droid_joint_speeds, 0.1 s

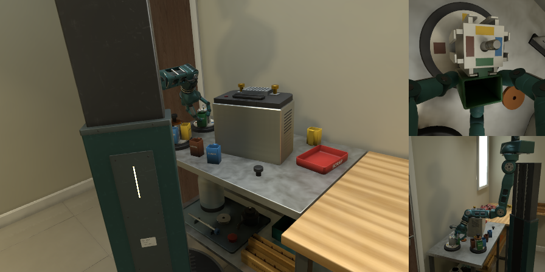R joints 42 2 87 31 -68 84, 390 -245 73, 11 -36 -93, -77 -62 14, 40, tips 0 -33 152, 31 18 152, -13 8 149. Torso joints 842. Base. Camera -878 -137 470, 93 -9 -36, -12 -99 -9

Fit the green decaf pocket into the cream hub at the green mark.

[0.27, 0.14, -0.18, 0.23, -0.49, -0.86, 0.83, 0.000, 0.000, 0.000, -0.002, -0.011, -0.002, 0.000, 0.000, 0.000, 0.000, 0.000, 0.000, 0.00]
